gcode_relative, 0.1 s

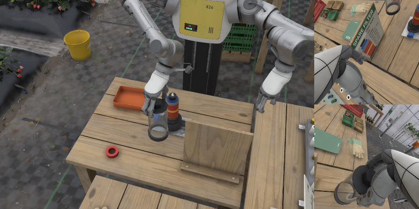R 711 -46 296, 0 0 -100, 92 -38 0, 74, tips 11 6 134, 26 96 135, 7 96 135, -11 46 60. L 592 364 350, -33 22 -92, -80 44 40, 104, tips 9 10 133, 26 -112 135, 6 -113 135, -11 -43 72. Base. Camera 1483 216 1186, -65 -22 -73, -30 95 -2

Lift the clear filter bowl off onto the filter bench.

T1 G91 G1 X-0.2 Y0.1 Z-22.2 A0.4 B0.1 C-3.2 S59.0
